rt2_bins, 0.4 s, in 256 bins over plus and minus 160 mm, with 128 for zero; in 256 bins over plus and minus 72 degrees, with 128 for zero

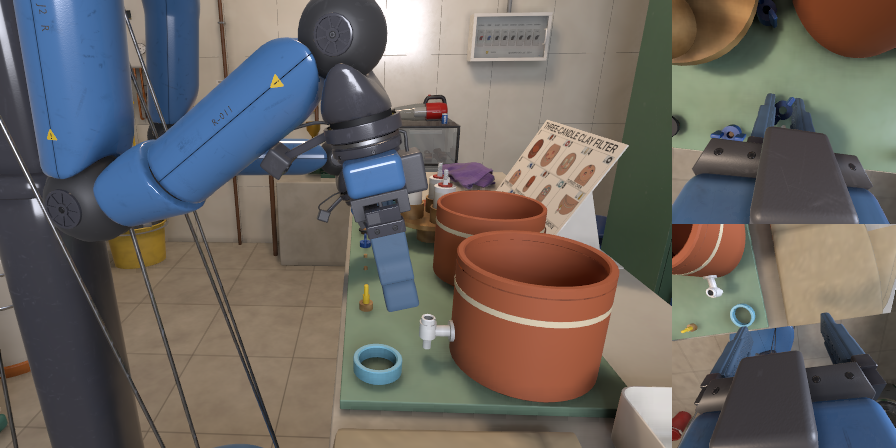R 354 -301 1027, 22 -4 -97, -10 -99 2, 94. L 453 211 846, 50 -7 -86, -14 -99 0, 25. Base. Camera 262 -709 1223, 8 94 -33, 100 -9 -1

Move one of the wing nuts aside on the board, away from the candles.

0 128 128 128 128 128 128 0 129 128 122 128 128 128 255 128 128 128
